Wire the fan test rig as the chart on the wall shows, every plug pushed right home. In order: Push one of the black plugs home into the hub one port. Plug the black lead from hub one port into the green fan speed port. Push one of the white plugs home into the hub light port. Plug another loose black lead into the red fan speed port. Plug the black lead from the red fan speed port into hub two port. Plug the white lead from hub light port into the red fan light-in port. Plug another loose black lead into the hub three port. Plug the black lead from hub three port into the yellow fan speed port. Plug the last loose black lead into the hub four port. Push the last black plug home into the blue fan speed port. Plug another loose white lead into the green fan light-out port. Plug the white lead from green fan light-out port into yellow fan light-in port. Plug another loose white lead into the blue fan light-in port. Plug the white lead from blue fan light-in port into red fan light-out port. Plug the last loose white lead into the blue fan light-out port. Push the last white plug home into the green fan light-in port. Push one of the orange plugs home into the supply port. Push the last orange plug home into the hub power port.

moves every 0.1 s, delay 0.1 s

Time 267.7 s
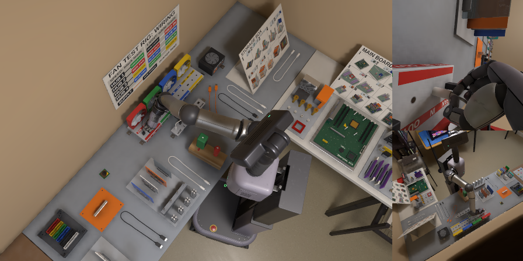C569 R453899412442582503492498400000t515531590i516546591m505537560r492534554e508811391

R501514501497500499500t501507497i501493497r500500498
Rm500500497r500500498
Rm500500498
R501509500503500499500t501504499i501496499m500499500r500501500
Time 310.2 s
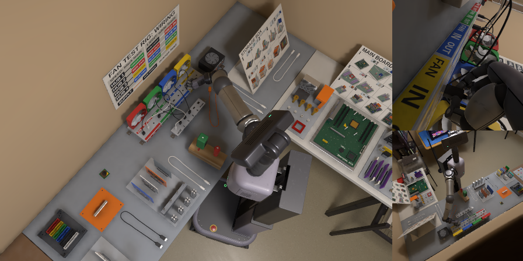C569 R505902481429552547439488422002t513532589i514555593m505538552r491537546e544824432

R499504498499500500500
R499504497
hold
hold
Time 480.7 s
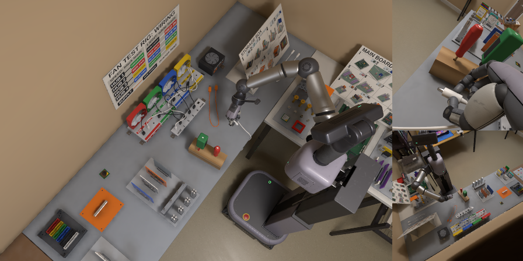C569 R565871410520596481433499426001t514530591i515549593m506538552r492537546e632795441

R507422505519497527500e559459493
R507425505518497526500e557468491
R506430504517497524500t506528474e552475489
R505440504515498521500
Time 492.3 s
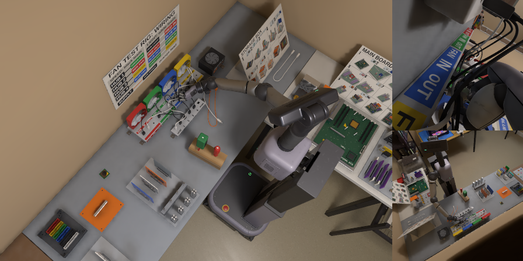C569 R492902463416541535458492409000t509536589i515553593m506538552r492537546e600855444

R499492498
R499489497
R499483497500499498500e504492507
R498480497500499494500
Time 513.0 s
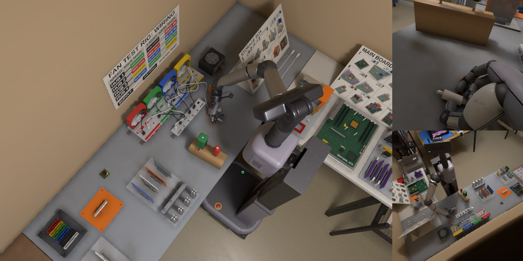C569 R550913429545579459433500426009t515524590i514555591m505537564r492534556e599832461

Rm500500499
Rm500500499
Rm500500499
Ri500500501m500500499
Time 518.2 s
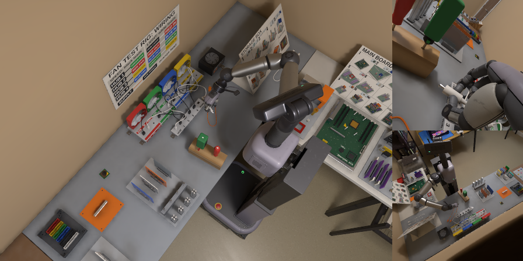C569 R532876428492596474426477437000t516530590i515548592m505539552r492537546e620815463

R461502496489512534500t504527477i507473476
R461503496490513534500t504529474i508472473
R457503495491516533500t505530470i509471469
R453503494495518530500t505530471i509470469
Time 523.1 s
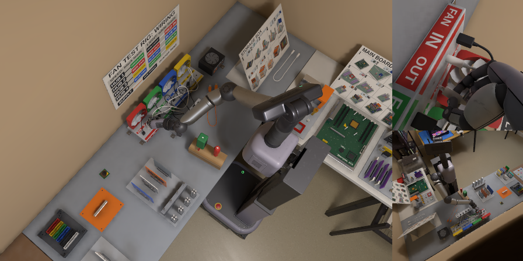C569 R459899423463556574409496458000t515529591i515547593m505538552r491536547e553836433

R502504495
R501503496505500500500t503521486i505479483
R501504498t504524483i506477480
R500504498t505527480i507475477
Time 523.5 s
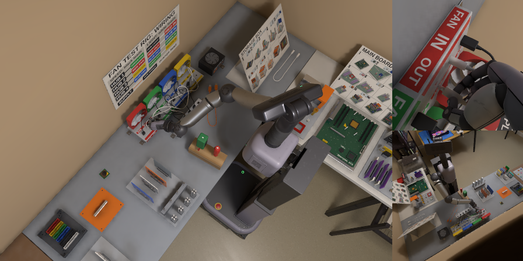C569 R460899422463550578409499458000t515529591i515547593m505538552r491536547e552837431

Rt505529476i507473473
R499504498t505531473i508472470
Rt506531471i509471468
R500505498
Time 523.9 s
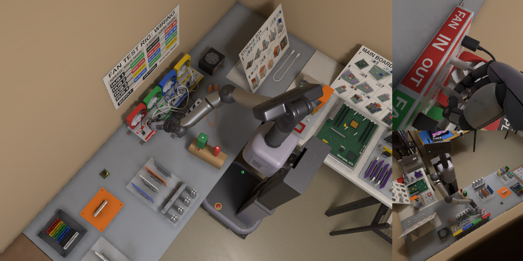C569 R460899422463550578409499458000t515531591i515547592m505538552r491536547e552837430

R500505498
R500505498e501506498
R500505498
hold
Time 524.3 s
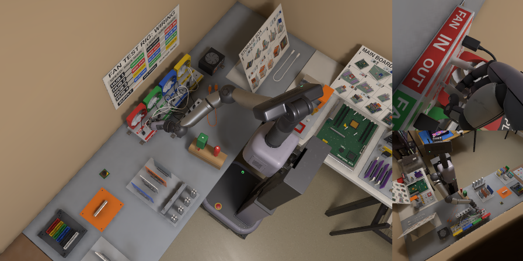C569 R460900423463550578409498458000t516533590i515550592m505538552r491536547e552838430

hold
hold
R500501498501500500500
R500498499500499500500
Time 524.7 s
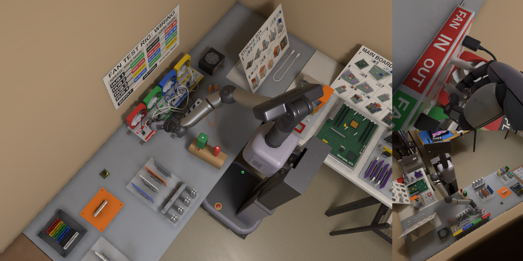C569 R460900423463550578409498458000t516533590i515550592m505538552r491536547e553838430

R500494499500497499500
R499492499500494498500
R499491499499490497500
R500492498497486496500
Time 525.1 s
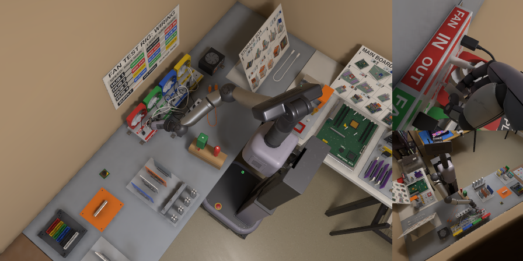C569 R460899423461551577411498455000t516533590i515550592m505538552r491536547e553837432

R500496499496484496500
R500499499496483496500t504525477i508469473
R500501499497485496500t503523481i507471477m500501498r500501499
R500502499497489497500t502519485i506474482r500501498
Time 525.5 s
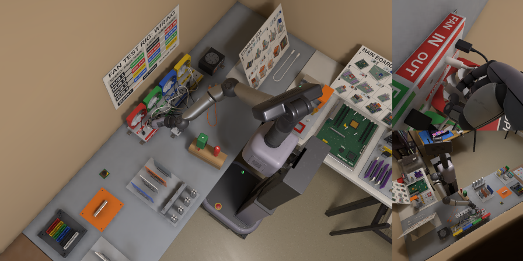C569 R459898422451555567419500441000t516533590i515550592m505538552r491536547e555833437

R500501499498493498500t502517488i506476485r500501499
Rt501514490i504479487
Rm500500501r500500501
hold
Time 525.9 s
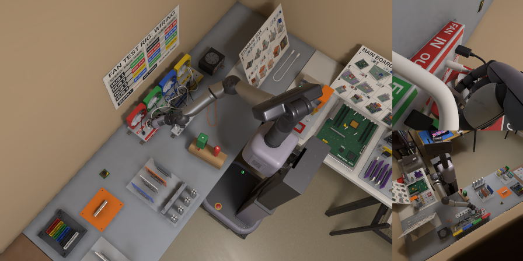C569 R459898422446559560426500433000t516531591i515548593m505539551r492537545e556831439

hold
hold
hold
hold
R501501498501498501500
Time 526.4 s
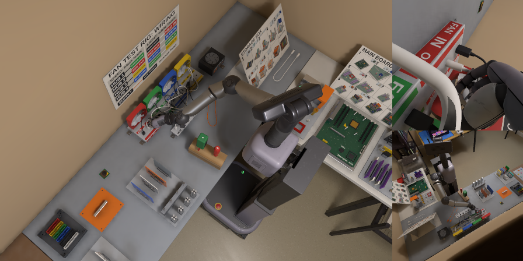C569 R459898422446559560426500433000t516530590i516548593m505539552r491537546e556831439

R501502498503497502500
R501503498503496503500
R501502499503496503500e505509502
R501501499502497502500
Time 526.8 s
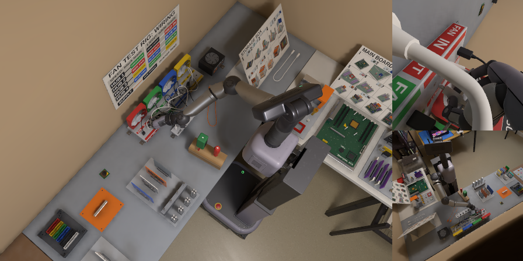C569 R459899422442556560428501430001t516530590i516548593m505539552r491537546e557832439

hold
hold
hold
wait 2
R501500500500499501500
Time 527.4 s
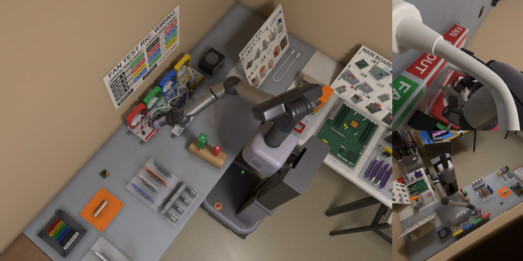C569 R459899422441555559430501429001t516530590i516548593m505539552r491537546e558834439

R502501501499499502500
R502502501
R501502500
R500502499
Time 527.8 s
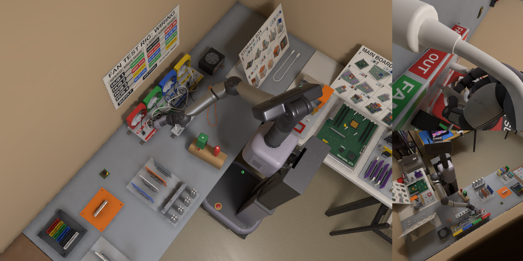C569 R459900422439554558430499428001t516530590i516548593m505539552r491537546e559835440

R499501499
R499501499
R499501500
hold
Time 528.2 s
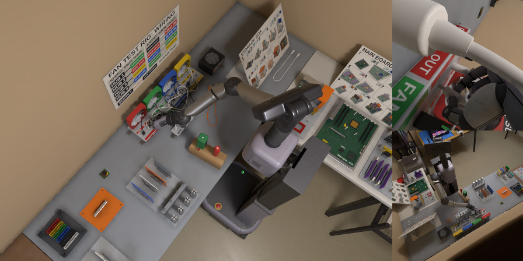C569 R459900422439554558430499428001t515530590i516548593m505539552r491537546e559836440

R500502499
R501502499
R501503499t502519488i504479485m500499501
Rt503522485i505477482
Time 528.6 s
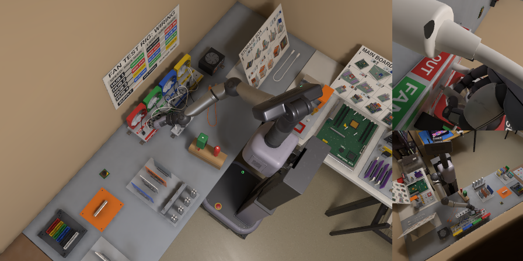C569 R459901422439554558430499428000t515530590i516548593m505539552r491537546e559836439

Rt504525482i506475479
Rt505527478i507473475
Rt505529475i508471472
Rt506531471i509470467
hold
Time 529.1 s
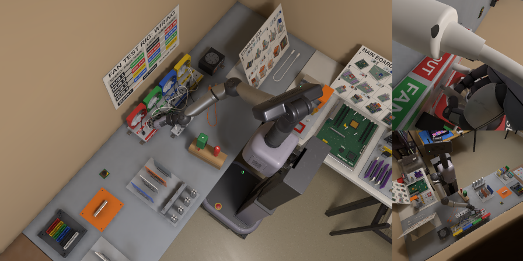C569 R459901422439554558430499428000t515531590i515548592m505538553r491537546e559836439

R501501498499500500500t506530472
R503501496
R504501495499500501500
R504502495
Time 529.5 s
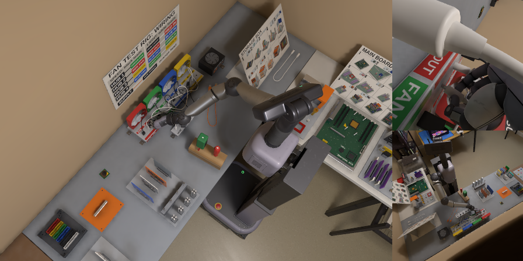C569 R459901422439554558430498428000t514533590i515550592m505538553r491537546e559836440

R503503496499500501500
R502505497
R502507498498499501500
R501508498
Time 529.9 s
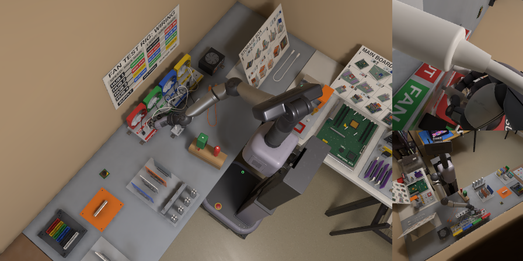C569 R460902422439554558430497429000t513534590i515551592m505538553r491537546e560838440

R502508499
R502509499499500500500
Rt509526474i510466467
hold
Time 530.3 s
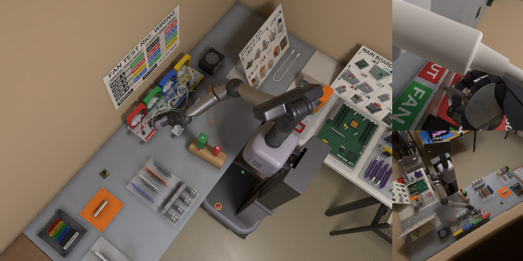C569 R460902422438554557430495428000t512535589i515552592m505538553r491537546e561839440

hold
hold
R501507498
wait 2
R502508498
hold
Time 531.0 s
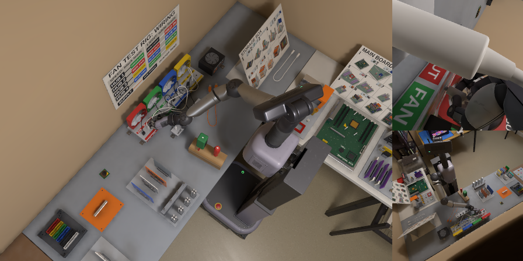C569 R460902422438554557430494429000t512535589i515552592m505538553r491537546e561840440

R503508497
R503506497
R502506497
R502507497
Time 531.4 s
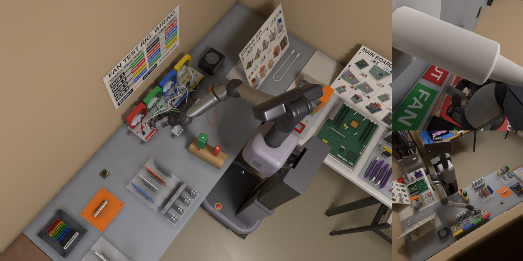C569 R460903422438554557430494429000t512534589i515552592m505538553r491537546e561840440

hold
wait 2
R501504498t505516489i505478487
R501501499t501500500i500499500
R501500499t500499500i500501500
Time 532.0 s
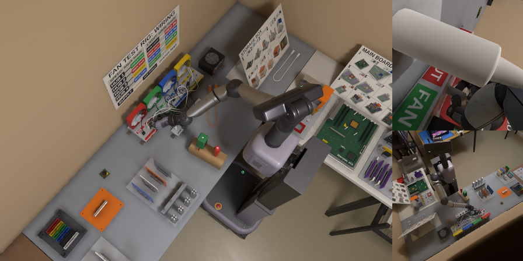C569 R460903422438554557430494429000t512534589i515552592m505538553r491537546e561840439

R500499501500500498500t500498500i500503500
R499495500496499494500t500497499i500503499e495489502
R498491499492499488500t501492500i500504499m500499502r500499502e490474502
R498488498489499484500m500499506r500498505
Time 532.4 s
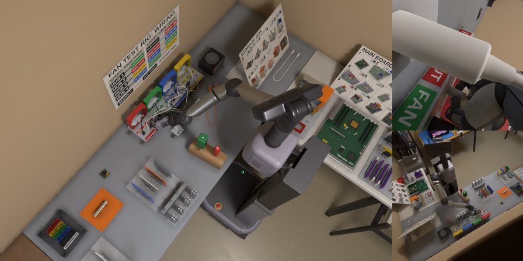C569 R460903422439556556430495429002t512531589i515555592m505538553r491537546e561838440

R498488497488499482500t502493502i499503500m500498506r500498506
R498489499488500482500m500499506r500498506
R498491500489500482500t501496501m500500504r500499504
R498492501492500488500t500499500i500499500m500501503
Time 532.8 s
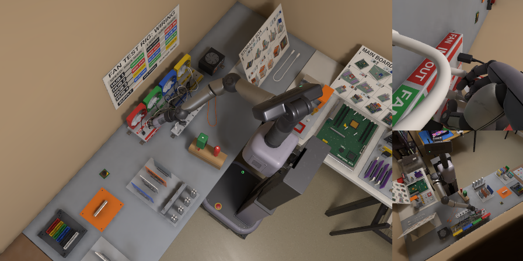C569 R460901421450574546431498428010t514524590i514558591m505536559r492534552e555825439

Rt500501500i500498500m500501502r500500502
Ri501496500m500501502r500500501
Rt500504500
Ri501495500
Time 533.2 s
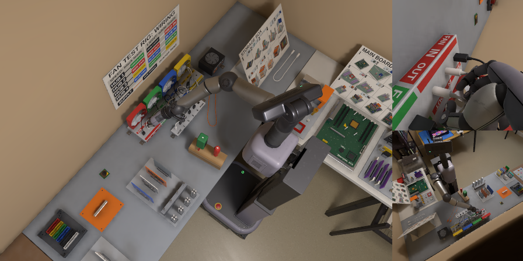C569 R460899421458581540431500428010t515524591i514556592m505537562r492534555e550816435

Ri500495500
Rt500502500i500495500
Ri500495500
Rt500502500
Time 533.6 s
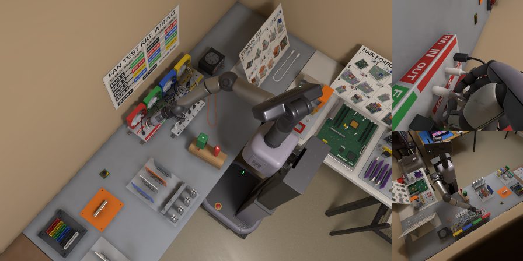C569 R460899421458581540431500428004t515527591i515551592m505537562r492534555e550816435

Rt500502500
Rt500503500
Rt500500499i500498499
Rt500503498i501495498m500500498r500500499
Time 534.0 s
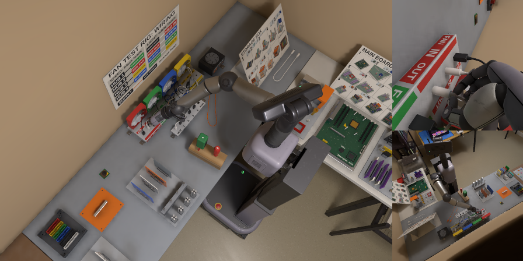C569 R460899421458581540431500428000t515530591i515548592m505537562r492534555e550816435

Rt501506497i502492496m500500497r500500497
R501502499499500500500t501507497i502492496
R501505499m500500497
R502508499498500501500i500492496r500500498
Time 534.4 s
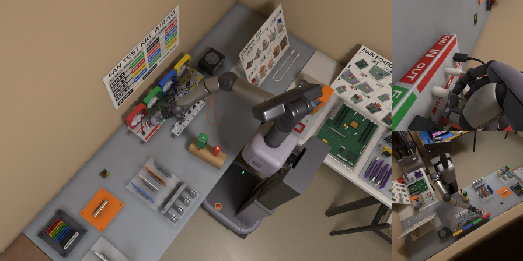C569 R460899421458582540431499428000t515531590i517546591m505537560r492534553e550816435

R502510500498500502500m500500497r500500498
R502513501498500502500r500500498
R502514501498500501500m500500497r500500498
hold
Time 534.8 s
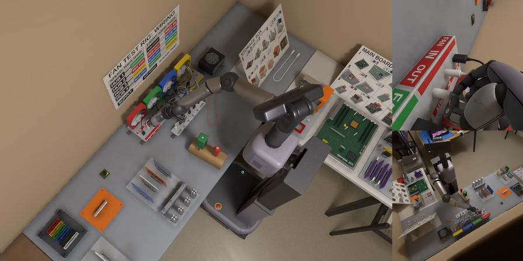C569 R460899421456581538431496428000t514531589i516546591m505537557r492534550e551819436

Rr500500498
R501510499502500497500t501504499i501496499m500500501r500500501
R501506500504500496500t501499500i500502500m500500504r500500504
R500502500t500496501i499506501r500499505
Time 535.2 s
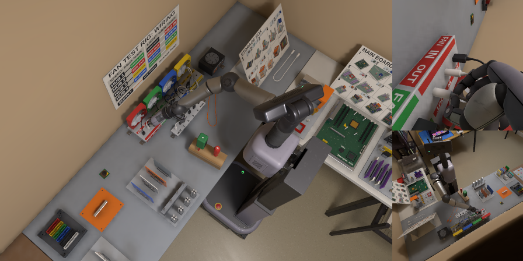C569 R460900421456581538430496428000t514531589i516546590m505537555r492534550e552820436

R501498500t501495502i499506502r500500505
R500497499501500499500t501494502i499507503m500500503
R500497499t500497501m500500504
Rt500499500i500501500m499500506
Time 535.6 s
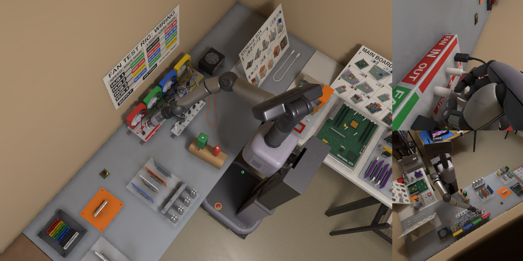C569 R460899421458582540430500428006t515526590i515553592m506537559r492534555e550817435

Rm499500506
hold
Ri500499500
Rm500501502
R501497498
R506489495m501501500
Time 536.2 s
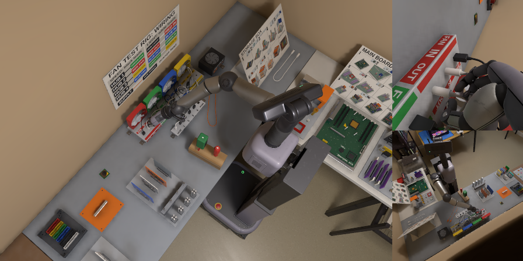C569 R460899421458582540430500428006t515526590i515553592m505536565r492534555e550816434

R511477491501501500500
R517462490502503501500m500500498e512470516
R522449490503506503500e517463519
R525439493505510505500m500500498e520458518
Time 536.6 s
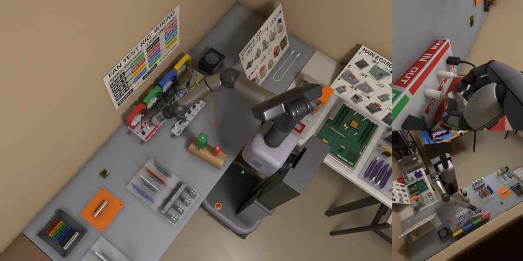C569 R463893419459581541429500429006t515526590i515553592m505537565r492534555e552810437

R525435496506512506500e520453512
R524435497507513506500m500500499e519452506
R522440498507513505500e517456501
R519449499506511504500
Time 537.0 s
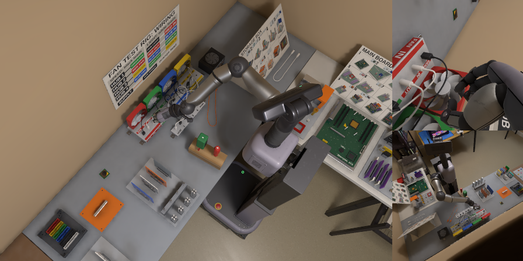C569 R470872418460576551421500438006t515526590i515553592m505537563r492534555e559795442

R515460499505509503500
R509476500
hold
hold
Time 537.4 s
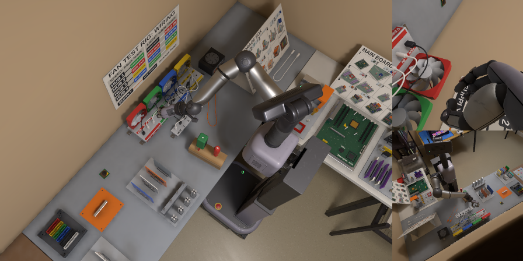C569 R476857418463571560415500447006t515526590i515553592m505537563r492534555e563785441

hold
R500499499
hold
B504495500
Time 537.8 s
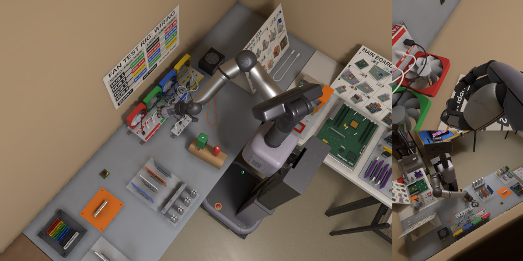C569 R476857418463571561415500448006t515526590i515553592m505537563r492534555e563784441

B513484500
B522473500
B527468500
B524470500
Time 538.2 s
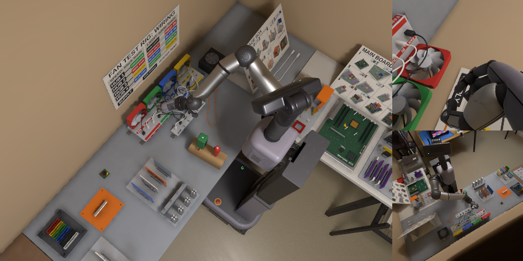C569 R476856424463570561415501448006t515526590i515553592m505537563r492534555e563784448

B516480500
hold
hold
hold
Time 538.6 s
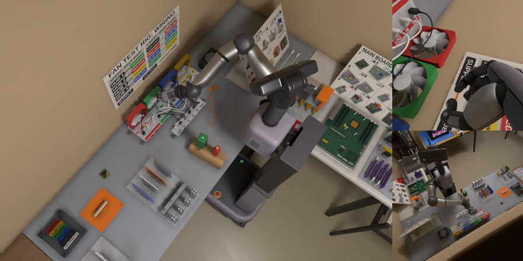C569 R475857438463571560415500448006t515526590i515553592m505537563r492534555e562784460

hold
hold
hold
hold
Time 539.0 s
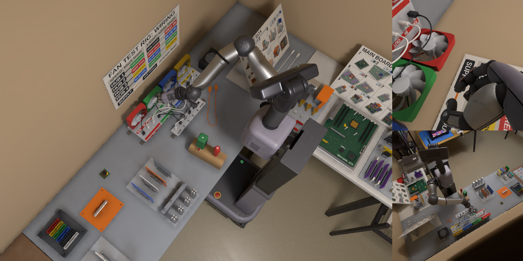C569 R475857437463571560415500448006t515526590i515553592m505537563r492534555e562784459

hold
R503495505505500501500
R507491514511500503500
R511486525520499505500
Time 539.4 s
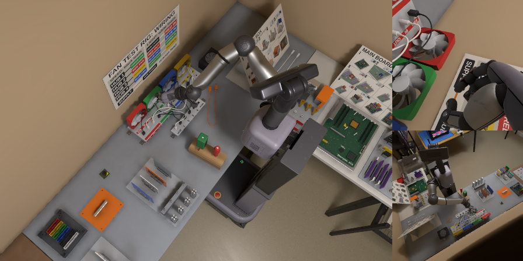C569 R476856437463569562415501448006t515526590i515553592m505537563r492534555e562784459

R515482533526498507500i500501500
R518478540531497508500e517487507
R520476544534496509500t500499500e520489509
R521475547535495510500e522490511
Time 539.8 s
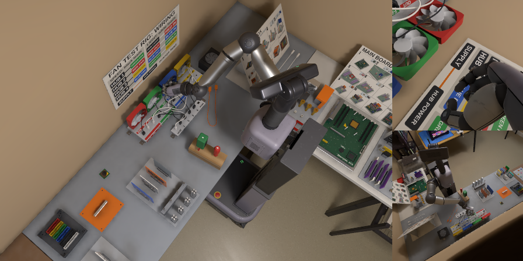C569 R481849449457545579416511448006t515526590i515553592m505537563r492534555e567779460

R521475548536493510500e524491512
R521475549536492510500e526493514
R521475549536491509500t500499500i500501500e528496515
R520475550536490509500e531498517
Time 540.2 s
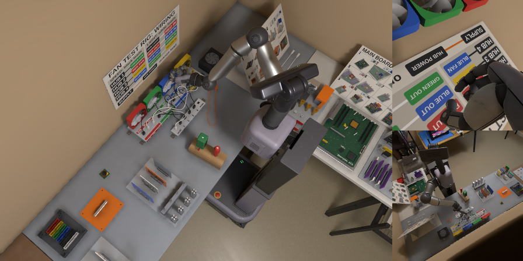C569 R488840466448505585418525448007t515525590i515554592m505537563r492534555e575776464

R521474551535489509500e534500517
R523474552534487509500e539502518
R528474552532485507500
R541477548524483501500
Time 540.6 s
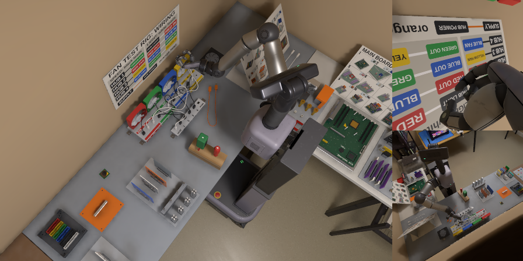C569 R496830483439468572422538450008t515525590i515554592m505537563r492534555e586776469

R555482542515483494500
R568488530503485485500
R574494519495488479500e569469475
R577499513491491475500e538452455
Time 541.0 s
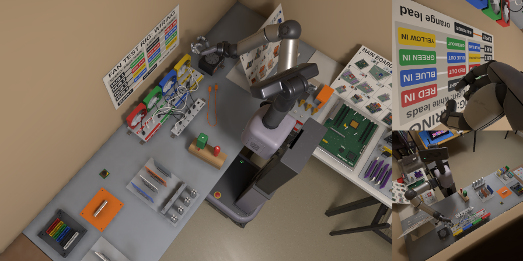C569 R511824495426461554433551445008t515525590i515554592m505537563r492534555e608772470

R578500512491494473500e499442440
R578499513493495471500e466445435
R578498513494496471500e446458441
R578497512497496471500e436476454
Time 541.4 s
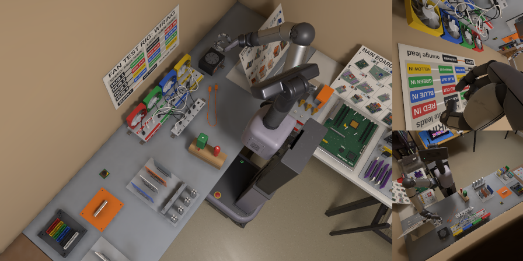C569 R540826499413494549458562433009t515525590i515554592m505537563r492534555e613756454

R577498511499497472500e432492470
R575500512500497473500e434507486
R572504512501497473500e450514501
R569512515500498473500
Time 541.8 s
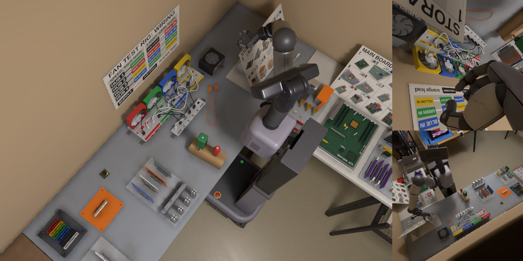C569 R567827502415524546481569430009t515525590i515554592m505537563r492534555e592751443

R566521517499499473500
R562531520497500473500
R558538522497500472500
R554543523497500471500
